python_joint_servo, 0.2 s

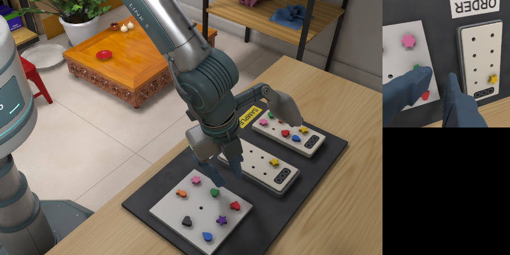R joints -4 58 82 21 31 25, 708 97 63, 16 20 -97, 59 76 25, 23. Torso joints 321. Camera 885 -396 660, -35 64 -68, 88 48 0
arm.servo_j([-0.076, 1.015, 1.432, 0.363, 0.540, 0.440])
arm.gripper.move(0.023)
torso.move(0.321)

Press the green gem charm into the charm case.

arm.servo_j([-0.041, 1.004, 1.502, 0.401, 0.487, 0.396])
